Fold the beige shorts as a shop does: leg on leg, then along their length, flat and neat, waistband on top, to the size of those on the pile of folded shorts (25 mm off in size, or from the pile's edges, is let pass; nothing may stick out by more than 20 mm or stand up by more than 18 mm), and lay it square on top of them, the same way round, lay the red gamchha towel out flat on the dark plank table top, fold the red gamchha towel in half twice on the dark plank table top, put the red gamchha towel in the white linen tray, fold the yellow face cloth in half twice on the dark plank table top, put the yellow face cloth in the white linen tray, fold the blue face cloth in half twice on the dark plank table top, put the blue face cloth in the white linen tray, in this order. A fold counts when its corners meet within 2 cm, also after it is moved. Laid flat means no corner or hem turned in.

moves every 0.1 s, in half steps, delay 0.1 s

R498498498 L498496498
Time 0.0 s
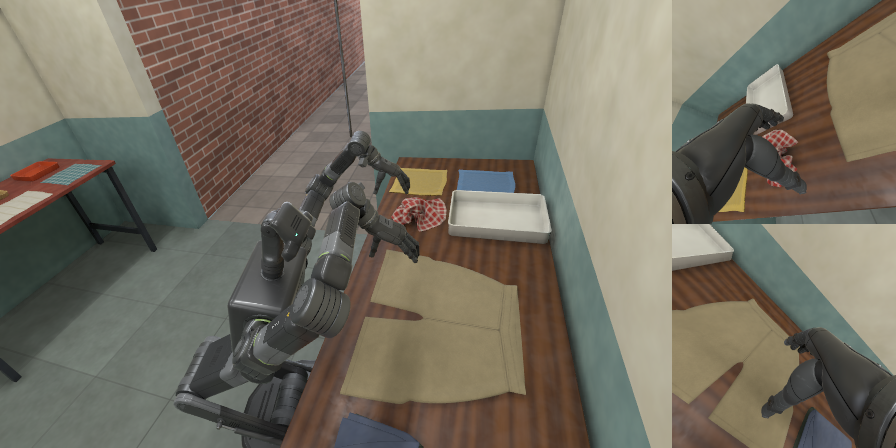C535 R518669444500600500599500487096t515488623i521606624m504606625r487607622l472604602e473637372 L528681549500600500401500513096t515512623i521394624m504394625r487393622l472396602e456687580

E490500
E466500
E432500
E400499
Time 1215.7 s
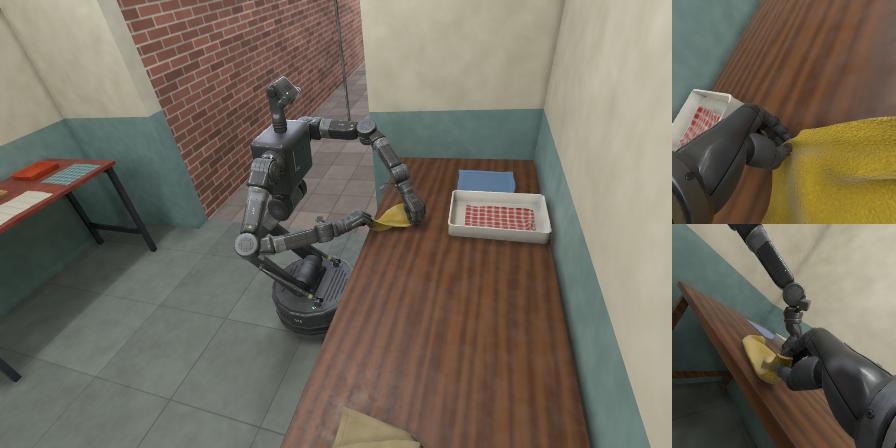C535 R502731569560571537563429532000t519547622i520559627m504551623r488548622l472551609e384711525 L551742576497600504450495587001t516456622i520440626m504440625r488446622l473444609e515667665

R501492504 L504476507
R504490505 L506460511
R504486505 L505452515
R506482504500502500500 L502448520497498499500
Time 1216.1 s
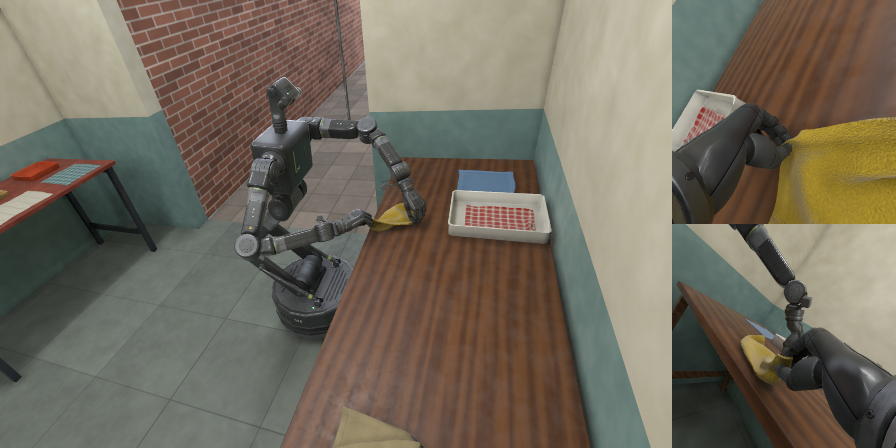C535 R503731570560571537563429532000t519547622i520559627m504551623r488548622l472551609e384712525 L552738577497600504450495586001t515456622i520440626m504441625r488447622l473445609e515665667

R508482506499506503500e516464472 L502450527497494497500
R512480504497510505500e524446458 L504452532494490496500m501510496
R511472507499510504500e523446463 L504454537492488494500e506448542
R508468512501508504500e511488490 L501458540489486493500e505450547
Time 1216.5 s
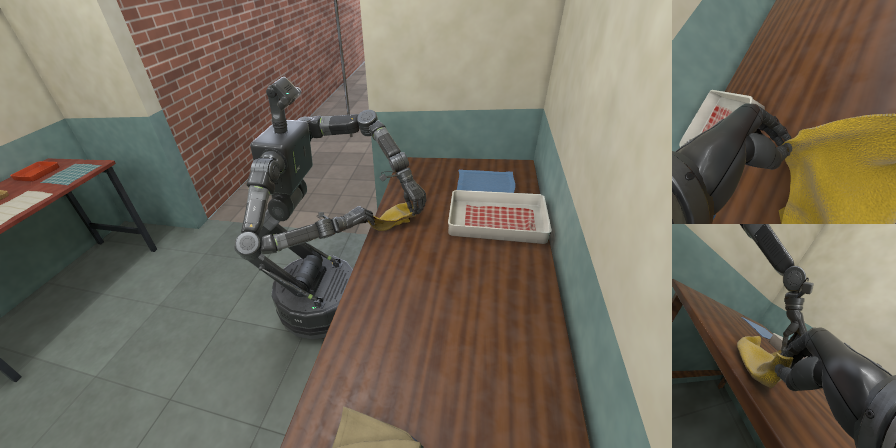C535 R505728570560572534565431531000t519547622i520559627m504551623r488548622l472551609e388706520 L553728582499600502447498585001t515456622i520440626m504441625r488447622l473445609e517657673

R509466510501512504500e502532520 L499456540489484493500e505462553
R512470504501516504500e502560537 L499458540489484493500e506480557
R515466501501516504500e507564542 L501456540489486493500i500522491
R514466504501514504500e516558541 L501458540489486493500
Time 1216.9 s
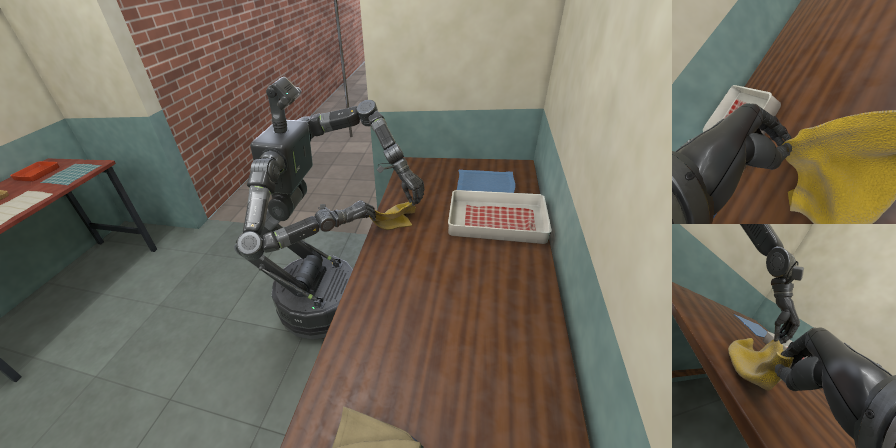C535 R507722571561573530569432525000t519547622i520559627m504551624r488548622l472551609e389709522 L554720589504600495439507579001t515456622i520440626m504441625r488447622l473445609e518650684

R515464508501514504500e523552539 L500458538490488495500
R515462508501516504500 L499458540488488496500
R516460510501516504500 L499458540488488496500t504473485
R516458511501516504500 L499458542488486496500
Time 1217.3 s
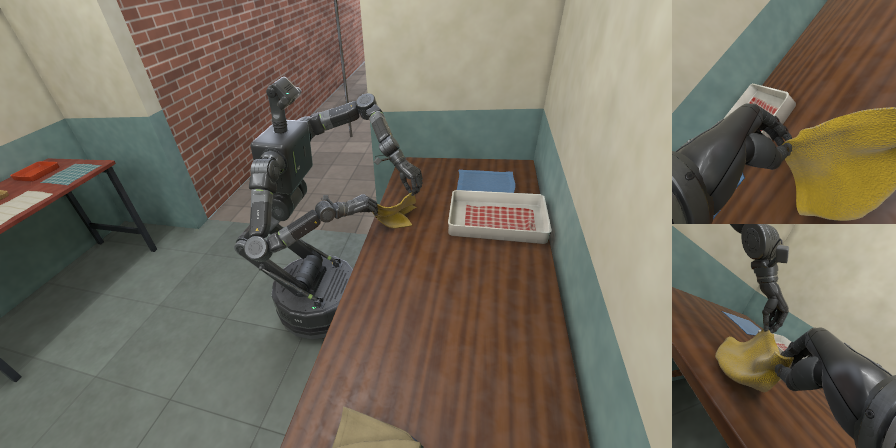C535 R510715571562575525573434517000t519547622i520559627m504551624r488548622l472551609e393719529 L554712596509599488433515572001t516456622i521440626m504440626r488447621l473445609e518645694

R517456513501516504500 L497458541488486496500
R516454511502516506500 L497460541488486496500
R516454511501516504500 L496460539488488496500
R518456511501514504500 L494460538488488496500
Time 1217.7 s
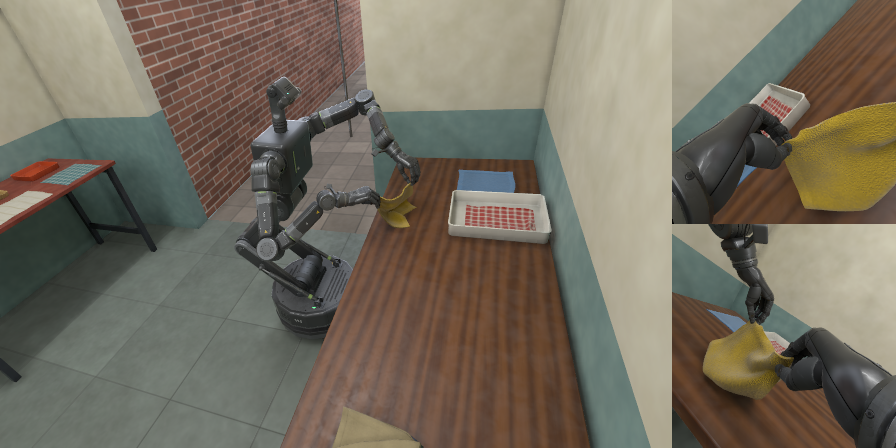C535 R514707573562577519577436508000t519547622i520559627m504551624r488548622l472551609e404726535 L554705603514597481427523564001t516456622i521440626m504440626r488447621l473445609e517644705

R518456511501514504500 L494460538489488493500e489494544
R518456511501514504500 L491460537489488493500e489494542
R516456511501516504500 L490460535487488492500e489498542
R518456509502516506500 L490462533487488492500e489502542
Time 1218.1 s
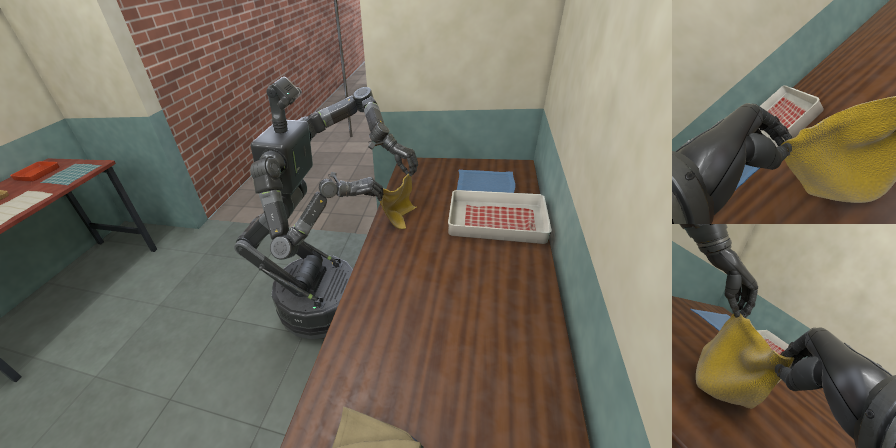C535 R518699575561578514579438499000t519547622i520559627m504551624r488548622l472551609e417728539 L554697610520595475423531556001t515456622i521440626m504440626r488447621l473445609e515643714

R518454509502514506500 L488462533486488490500t504473486e488502540
R520456508502514506500 L488464533486488490500
R520456508503514503500 L487462532486488490500r500501500
R520456508503514501500 L485462530489488491500l500501500
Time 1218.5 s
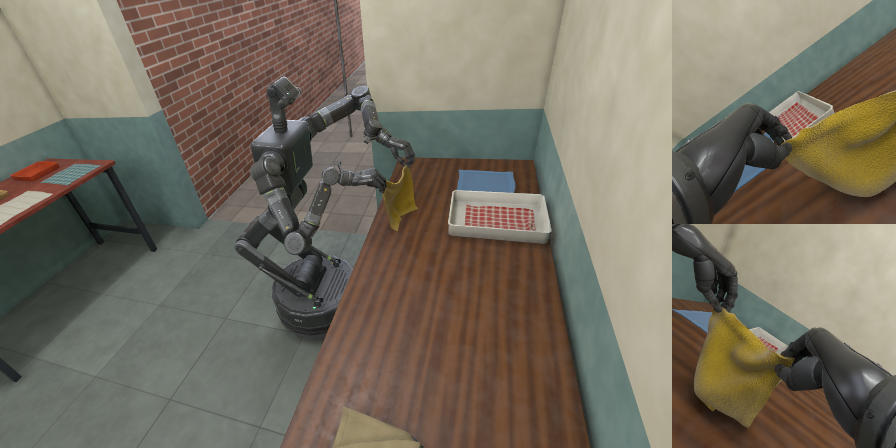C535 R522691576559580509581442490000t519547622i520560627m504551624r488548622l472551609e431726543 L552689617528590468421541545001t515455622i521439626m504440626r488447622l473445609e513643722

R519454506501514502500 L484462528491488490500m500511495
R521452506501514502500 L484458528494488489500
R521452506500514500500 L485458526494486489500
R523452505500512500500 L484456522496486489500
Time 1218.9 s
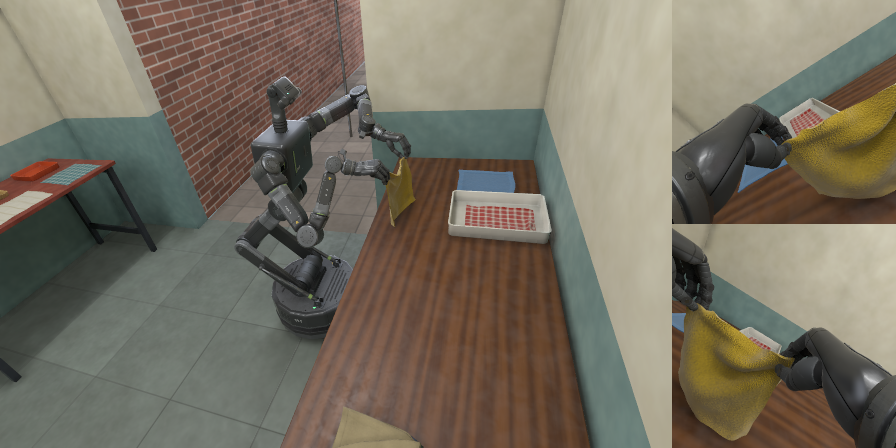C535 R526682577559581504580443482000t519547622i520560627m504551624r488548622l472551609e445720546 L550682622537586464421549536000t515455622i521439626m503440626r488448621l473446609e511644728

R523454505500510500500 L484458520496486489500e492480507
R518460504500508500500 L486464515497490491500
R511472503499506498500 L491474511498492494500
R504484501
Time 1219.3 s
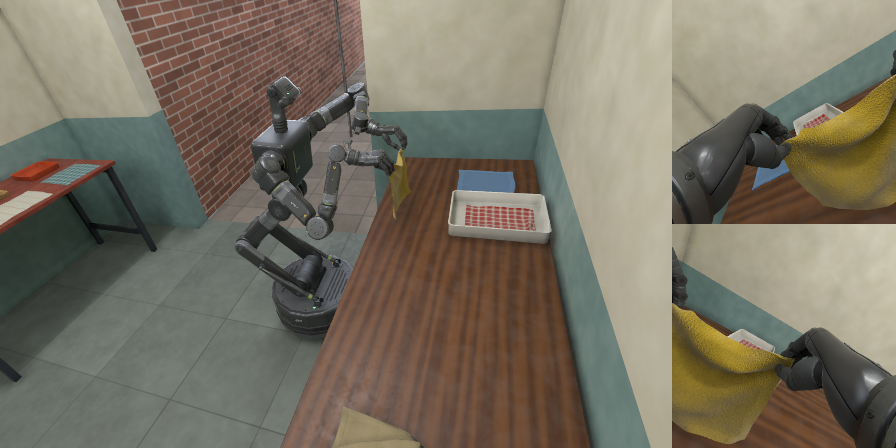C535 R531674578559581500579443476000t519547622i520560627m504551624r488548622l472551609e455714550 L548674627546582465422556527000t515455622i521439626m503440626r488448621l473446609e509641729

R500494500500502500500 L496494501
hold
hold
hold
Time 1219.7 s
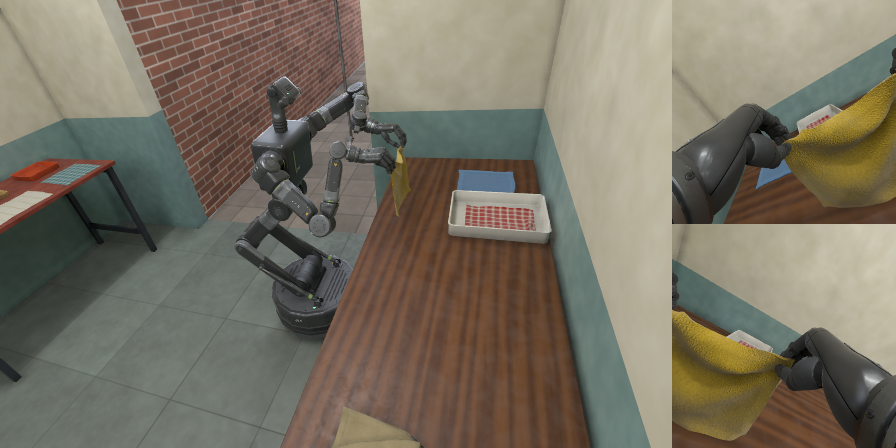C535 R531672578559581499578443475000t519547622i520560627m504551624r488548622l472551609e457712550 L547673627548581466422557526000t515455622i521439626m503440626r488448621l473446609e509640729

L497498499499500498500
hold
hold
hold
